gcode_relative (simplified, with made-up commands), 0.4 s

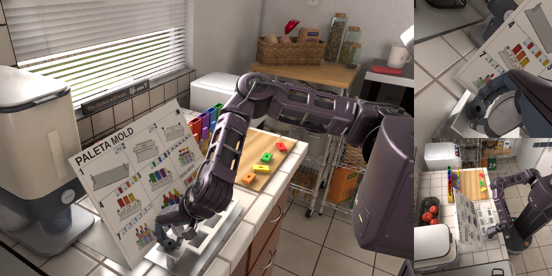R 503 72 78, 0 0 -100, 98 -21 0, 17, tips 10 22 104, 21 54 105, 6 51 105, -8 35 48, -18 34 43. Base. Camera 292 555 643, 23 -85 -48, -96 -28 3

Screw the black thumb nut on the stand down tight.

G91 G1 X0.0 Y-0.2 Z0.5 A0.0 B0.0 C-0.2 S2.5
M100 (thumb) 1.2 -0.1 -0.1
M100 (index) 0.1 -0.9 0.0
M100 (ring) -0.1 1.3 -1.1
M100 (little) -0.4 1.0 -0.8
